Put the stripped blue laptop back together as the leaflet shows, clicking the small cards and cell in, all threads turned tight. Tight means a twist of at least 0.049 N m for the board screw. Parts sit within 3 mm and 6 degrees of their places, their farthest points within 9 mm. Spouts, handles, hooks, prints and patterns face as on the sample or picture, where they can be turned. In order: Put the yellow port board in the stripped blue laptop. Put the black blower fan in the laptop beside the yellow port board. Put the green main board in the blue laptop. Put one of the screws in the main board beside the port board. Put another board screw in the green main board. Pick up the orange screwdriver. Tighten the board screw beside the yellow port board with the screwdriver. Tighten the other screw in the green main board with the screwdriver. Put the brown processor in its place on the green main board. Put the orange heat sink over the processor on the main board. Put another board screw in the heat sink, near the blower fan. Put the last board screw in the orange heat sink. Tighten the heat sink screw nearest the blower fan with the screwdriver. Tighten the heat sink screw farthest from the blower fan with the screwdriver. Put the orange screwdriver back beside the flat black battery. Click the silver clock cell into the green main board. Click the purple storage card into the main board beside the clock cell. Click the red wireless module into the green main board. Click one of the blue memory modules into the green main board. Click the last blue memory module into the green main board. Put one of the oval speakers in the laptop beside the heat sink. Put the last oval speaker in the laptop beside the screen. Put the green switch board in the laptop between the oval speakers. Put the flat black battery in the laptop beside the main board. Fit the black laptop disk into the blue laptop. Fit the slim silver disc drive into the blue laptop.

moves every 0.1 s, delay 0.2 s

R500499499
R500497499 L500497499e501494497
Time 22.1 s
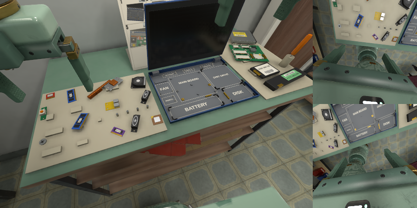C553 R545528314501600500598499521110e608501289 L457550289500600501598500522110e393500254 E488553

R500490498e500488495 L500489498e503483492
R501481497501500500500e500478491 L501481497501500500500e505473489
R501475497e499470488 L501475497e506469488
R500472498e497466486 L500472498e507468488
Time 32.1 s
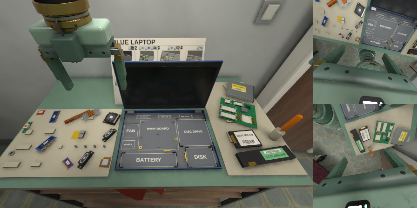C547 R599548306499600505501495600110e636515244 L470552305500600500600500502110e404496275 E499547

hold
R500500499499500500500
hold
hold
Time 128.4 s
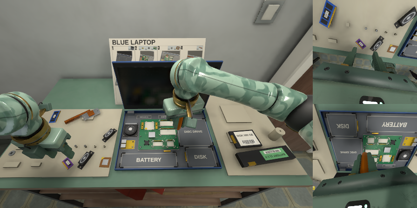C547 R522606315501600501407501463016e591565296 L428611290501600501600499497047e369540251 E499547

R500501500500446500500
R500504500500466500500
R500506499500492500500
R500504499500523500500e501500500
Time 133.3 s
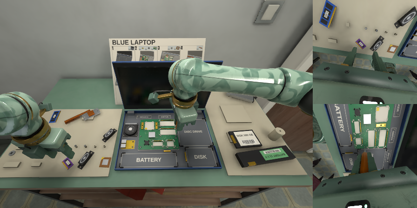C547 R522607315503600501479500598016e593553298 L428611290501600501600499497047e370540251 E499547

R500500499500442500500
R500500500500442500500e498520495
R500499500500442500500
R500500500500442500500
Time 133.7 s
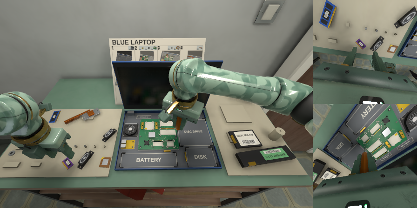C547 R522606315502600501407501537016e592560297 L428611290501600501600499497047e370540251 E499547

R500500499500442500500e495519495
R500500499500443499500
R500500500500442499500
R500501500500446500500e497511497
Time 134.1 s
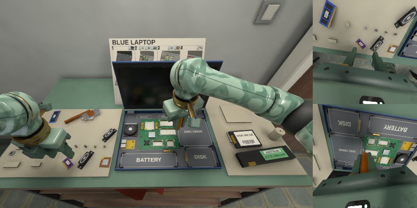C547 R522606315501600501412501453016e590569295 L428611290501600501600499497047e370540251 E499547

R500504499500467500500
R500506499500492500500
R500504500500522500500
R501503500501547500500
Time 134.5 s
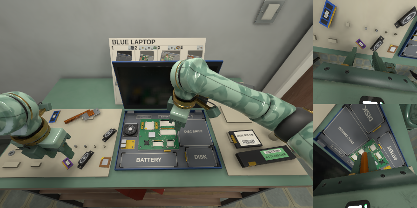C547 R522607314501600500465501407016e589573293 L428611290501600501600499497047e369540250 E499547

R501502500501558500500
R501502500500560500500e505485504
R501502501500560500500
R500502500500560499500
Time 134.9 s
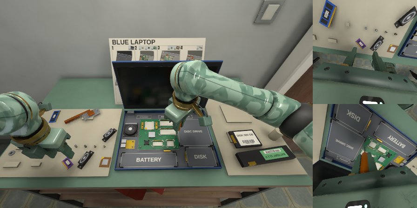C547 R522608315500600501421501439016e591569295 L428611290501600501600499497047e369540251 E499547

R500502500500559499500e502484504
R501502500500560500500
R501502500500560500500
R500502500500560500500
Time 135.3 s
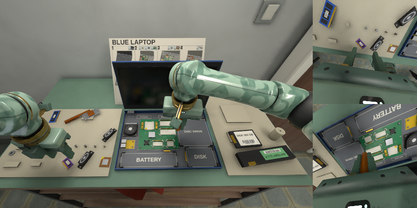C547 R522608315502600501401501512016e592562297 L428611290501600501600499497047e369540251 E499547

R500502500500559499500e500486503
R500502500500560500500
R500502500501560500500
R500502500501560500500
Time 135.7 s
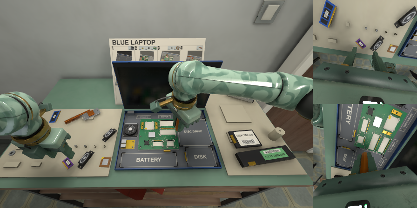C547 R522608315503600501456501590016e592555298 L428611291501600501600499497047e370540251 E499547

R500502500500560500500
R500501500500559500500e501489501
R500501500500559500500
R500501500501560500500
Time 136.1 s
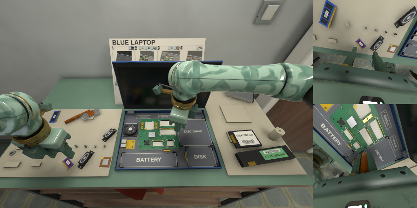C547 R522608315503600500542499591016e592547299 L428611291501600501600499497047e370540251 E499547

R500501500501560500500
R500501500501560500500
R500501501500560500500
R500501501500555500500
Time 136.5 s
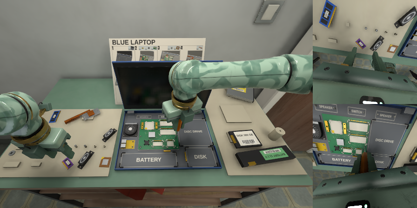C547 R522608315502600500597498525016e592541300 L428611291501600501600499497047e370540251 E499547

R500501500501534500500
R501501500501512500500
hold
hold
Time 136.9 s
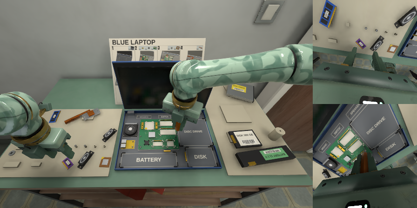C547 R522608315502600499588498453016e591535300 L428611290501600501600499497047e370540251 E499547

hold
R500497500501495500500
R500494500501487500500
R500494501501469500500e502508500
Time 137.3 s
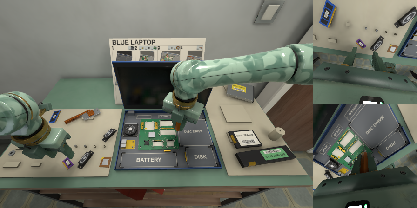C547 R523608315501600499587499452016e591535299 L428611290501600501600499497047e370540251 E499547

R500497500500451500500e502516500
R500500499500444499500
R500500499500443499500
R500500499500442500500
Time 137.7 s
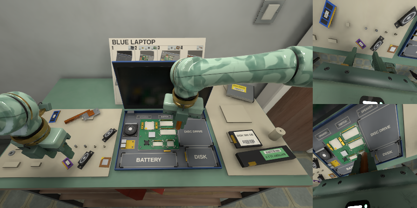C547 R522606315501600500600499494016e592538299 L428611290501600501600499497047e369540250 E499547

R500500500500442500500
R501500500500443500500
R501499500500443500500e500517499
R500499499500442500500
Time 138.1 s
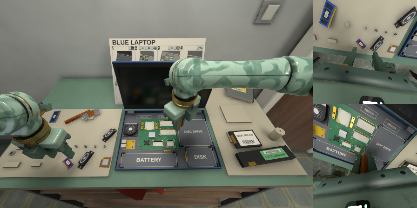C547 R522607315503600500569498572016e592544299 L428611290501600501600499497047e370540251 E499547

R500500499500442500500
R500500500500442500500
R500500500500443500500e499519497
R500500500501443500500
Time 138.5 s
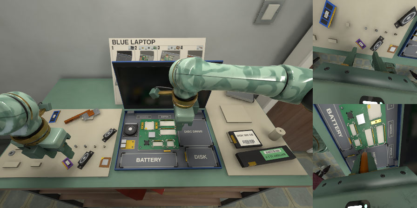C547 R522606315502600500489500599016e593551298 L428611290501600501600499497047e369540250 E499547

R500500500501442500500
R500500499500442499500
R500500499500442499500e497519496
R500499500500442500500
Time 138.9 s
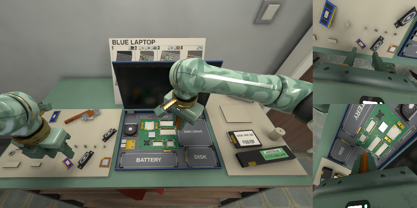C547 R522606315502600501417501556016e592559297 L428611290501600501600499497047e369540250 E499547

R500500500500442500500
R500500499500443500500
R500500499500443500500e495520494
R500500500500443500500
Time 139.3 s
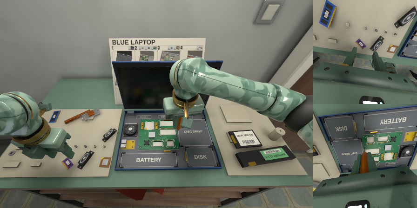C547 R522606315501600501404502473016e591566295 L428611290501600501600499497047e369540251 E499547

R500501500500446500500e496511497
R500504500500466500500
R500506499500492500500
R500504499500523500500
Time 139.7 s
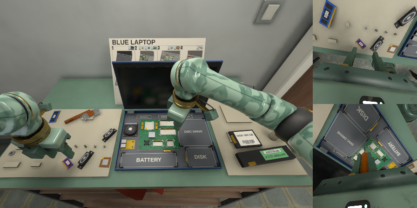C547 R522607315500600501457501410016e589573293 L428611290501600501600499497047e369540251 E499547

R500504499500547500500
R500504500500558500500
R500504499500560500500e505486504
R500504499500560501500e504489502
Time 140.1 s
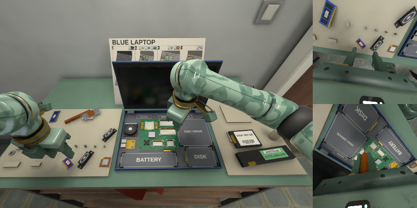C547 R522607315500600501436501423016e590570294 L428611290501600501600499497047e369540251 E499547

R500504500500560501500
R500504500500560501500
R500504499500560501500
R501503500500561500500e502486503
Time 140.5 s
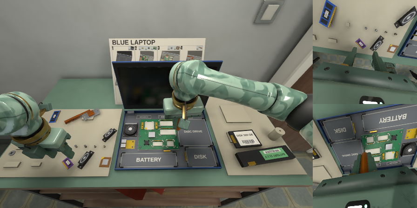C547 R522608315502600502400502500016e592563296 L428611291501600501600499497047e369540251 E499547

R501503500500561500500
R500503500500560500500
R500503500500560500500
R500503500500561500500
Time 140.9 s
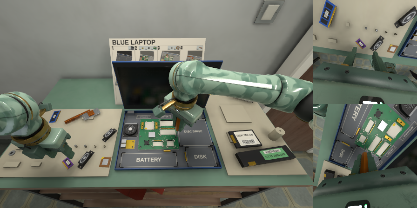C547 R522608315502600501437500578016e593556298 L428611290501600501600499497047e369540251 E499547

R500503500500560500500e500488502
R500503500500560500500
R500503500501560500500
R500503500501560500500
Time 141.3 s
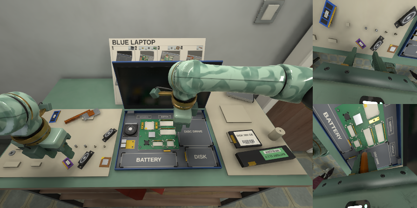C547 R522608315503600500520499598016e592549299 L428611290501600501600499497047e369540251 E499547

R500503501501561501500
R500503501500561501500e500489500
R500502501500560500500
R500503501501560500500
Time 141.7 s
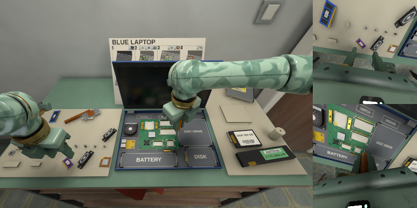C547 R522608315503600500589498546016e592541300 L428611290501600501600499497047e369540251 E499547

R500503501501556500500
R500502501501536500500
R500502501501514500500
hold
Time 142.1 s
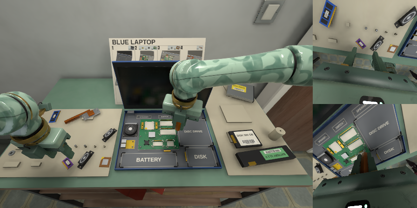C547 R522608315502600499593498463016e591535300 L428611290501600501600499497047e369540251 E499547

hold
R501499501501496501500
R501495501501488501500
R501495500501470500500e504508499
